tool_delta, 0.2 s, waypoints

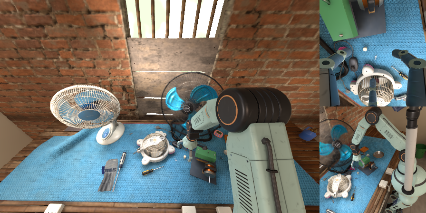R 188 686 397, -1 100 0, -88 0 -48, 105, tips 0 -64 147, 51 29 147, -51 29 147. Base. Camera 1569, 0 60 80, 100 0 0

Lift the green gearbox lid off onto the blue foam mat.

R532457493500501529484t500508500i493496500m507496500
